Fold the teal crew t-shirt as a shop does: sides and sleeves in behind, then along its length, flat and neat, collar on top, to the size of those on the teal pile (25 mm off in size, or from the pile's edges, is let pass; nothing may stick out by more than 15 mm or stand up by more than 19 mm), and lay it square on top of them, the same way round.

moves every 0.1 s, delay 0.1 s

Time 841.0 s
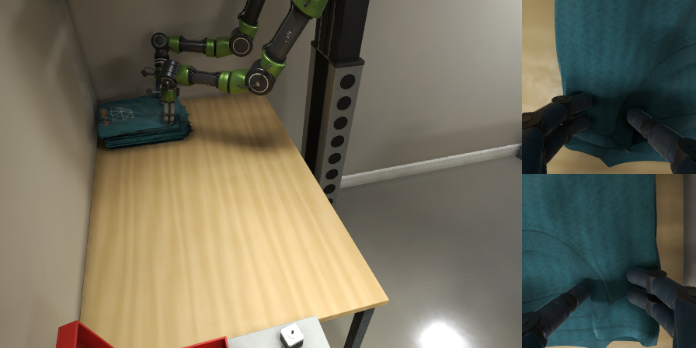C539 R387698628482598496469498595036t500473646i512526647m488526646e478640651 L403697588484598493471502596035t500527646i512474647m488474647e502636556

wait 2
R502498499 L501498500
R502497499 L501497500
R501494499 L501494500
R501492499 L501492499
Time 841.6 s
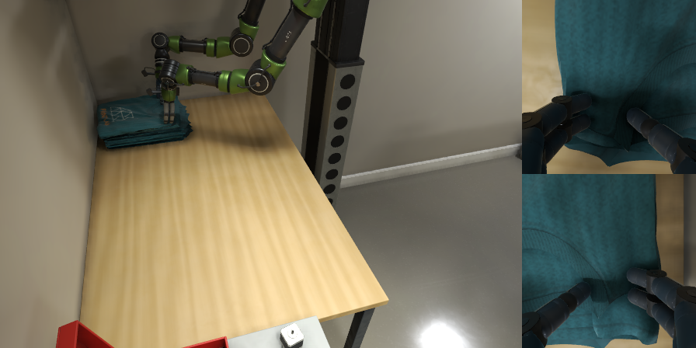C539 R387697628482598496469498595036t500473646i512526647m488526646e478640651 L403697588484599493470502596035t500527646i512474647m488474647e502636557

R500489499501501499500 L501489499
R500488499 L501487499
R498489498 L500488499
R497491498 L499490499500499500500
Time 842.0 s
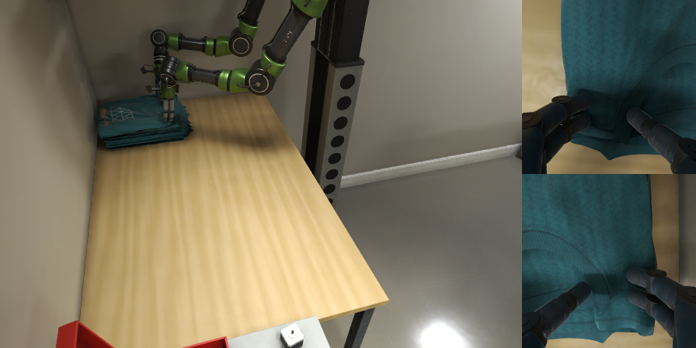C539 R387694628483599497470498595036t500473646i512526647m488526646e477640651 L403693588484598493470502596035t500527646i512474647m488474647e502636556

R492493497 L495492498
R489495496 L490493497
R485496495 L487495496
R485498495 L486497495
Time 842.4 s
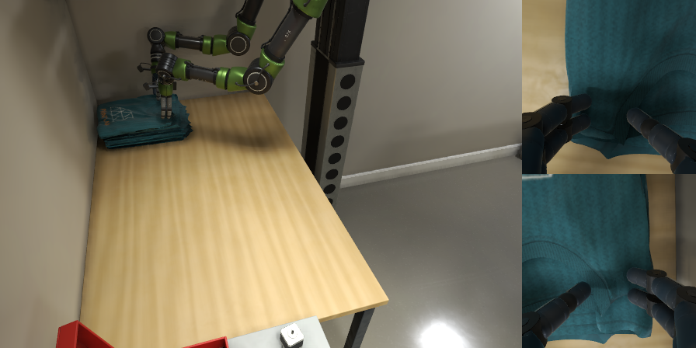C539 R383692627483599497470498595036t500473646i512526647m488526646e473638651 L399691587484599493470502595035t500527646i512474647m488474647e499634557

R487498496 L489500496
R491501497 L493503497
R494505497 L496508498
R496510498 L498512498
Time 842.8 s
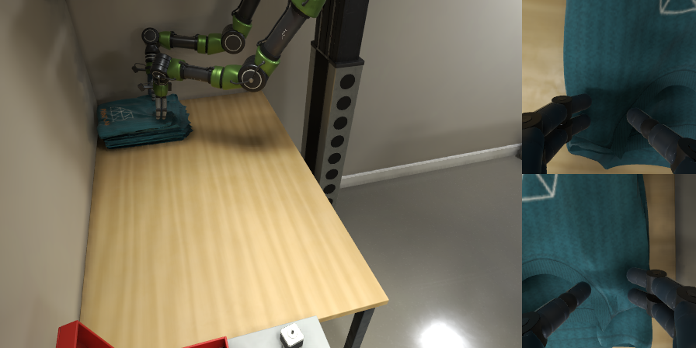C539 R378692626483599497470498595036t500473646i512526647m488526646e469636650 L396692586484599493470502595035t500527646i512474647m488474647e495632557

R498513498 L499514498
R499513499 L500513499
R500510499 L500511499
R501508499 L501508500
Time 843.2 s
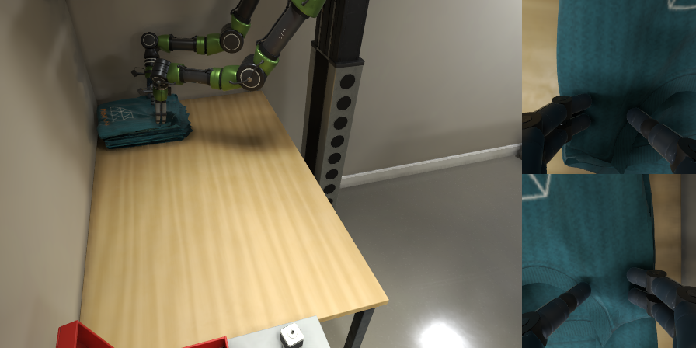C539 R377697625483599497470498595036t500473646i512526647m488526646e468636650 L395696586484599493470502595035t500527646i512474647m488474647e494632557

R502505500 L502505500
R502503500m500500501 L502503500
hold
R501501499 L501502499
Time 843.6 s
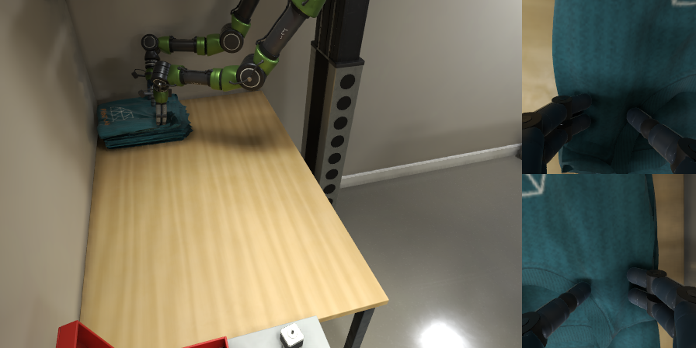C539 R377698625483599497470498595036t500473646i512526647m488526647e468636650 L395698586484598493470502595035t500527646i512474647m488474647e494631557

hold
Rm500499500
Lm500499500
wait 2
R502501500
R503501500i500499499 L502500500
R504501500 L504500500
R506501500 L505501500i500500499
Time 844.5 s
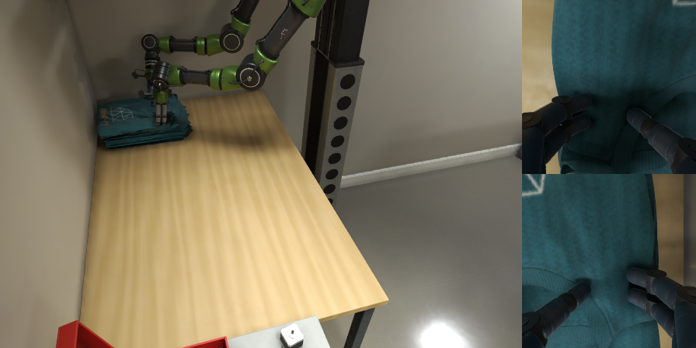C539 R377698625483599497470497595036t500473646i512525646m488526646e468636650 L395698586484598493470502595035t500527646i512474647m488474646e494632557

R507501500499500500500 L506501500
R509501501 L507501501
R510501501 L508501501
R510501501m500500501 L509501501i500500501
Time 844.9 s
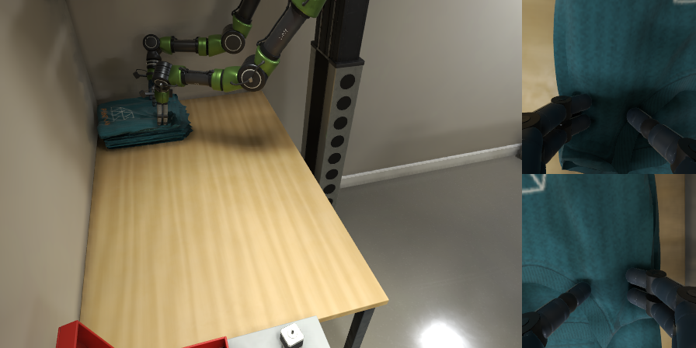C539 R379698626483598497470498595035t500473646i512525646m488525646e469636650 L396698586484598493470502595035t500527646i512474646m488474646e495632557

R510501501 L509501501
R510501502m500501501 L508501501
R509501502 L507501501
R508502501 L507501500500501500500
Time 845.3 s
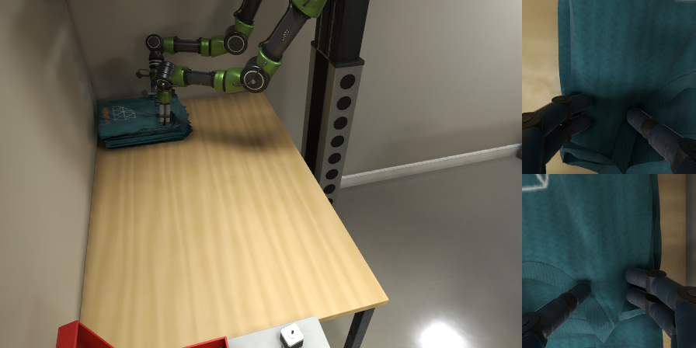C539 R382699626483598497470498595035t500473646i512525646m488525647e472638650 L398698586484598493470502595035t500527646i512474647m488474646e497634557

R506501501 L506501500
R505501501499500500500 L505501500
Rm500502500
R503501500
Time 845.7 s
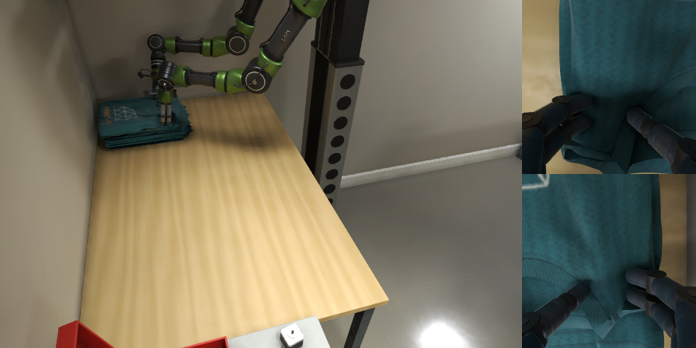C539 R383699626482598496470498595035t500473646i512525646m488525647e474639651 L400698586483598493471502596035t500527646i512474647m488474646e499634557

hold
Ri500501501
hold
hold
Li500499500
hold
hold
Li500500499
hold
Rm500501501
hold
Ri500500499 Li500500501m500498501
hold
hold
hold
Ri500500501
hold
Rm500502501
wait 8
Ri500500499m500501500
hold
hold
hold
Ri500500501
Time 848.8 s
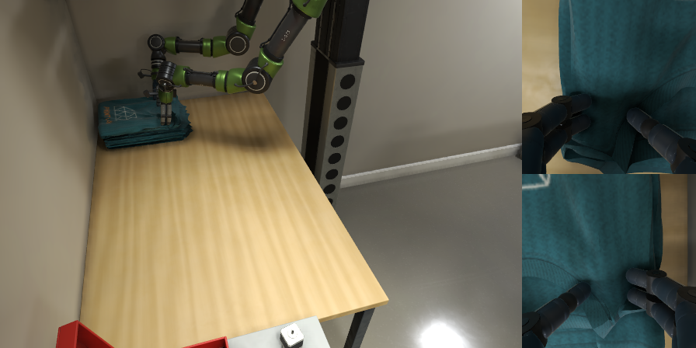C539 R383699626482598496470499595036t500473646i512526647m488526646e474639651 L400698586484598493471502596035t500527646i512474647m488474647e499634557

hold
hold
hold
Rm500502501
Lm500499500
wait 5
Ri500501499
Lm500498501
hold
Rm500501500
Ri500500501 Lt500500499
hold
hold
R503497501 L503498500500499500500
R503494501499501501500 L503494499500499501500t500500501
R502488501498501503500m500501501 L504489499500499502500
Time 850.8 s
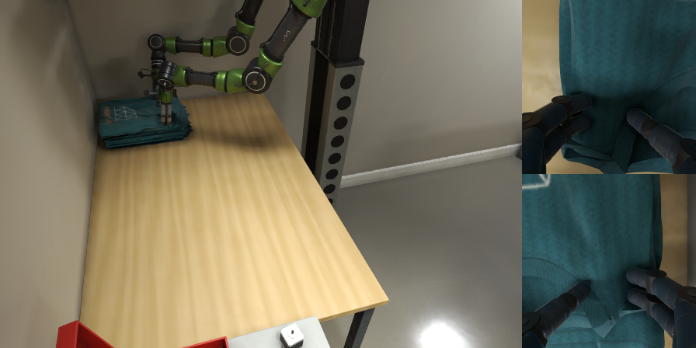C539 R383698626483598496470499595036t500473646i512526647m488526646e474639651 L400698587484598493470502595035t500527645i512474647m488474647e499634557

R502484501498500504500 L503484499500500504500m500499500
R502484501498500504500 L503484499
R502487501m500499500 L502487499500500503500m500501500
R501492500499500502500
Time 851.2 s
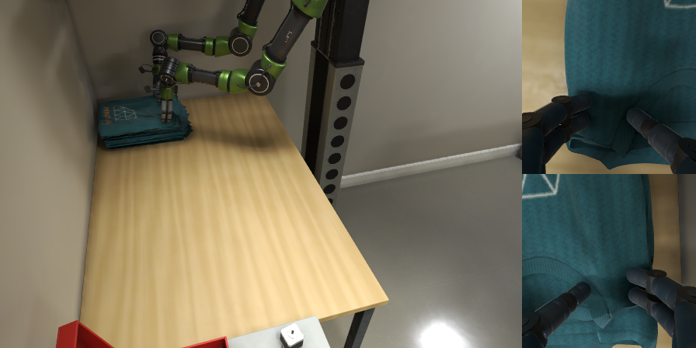C539 R384694627478597493470500595037t500473646i512526647m488527647e477640651 L400693586480598493470501595036t500527646i512474647m488473647e502636556

L501497499
hold
hold
hold
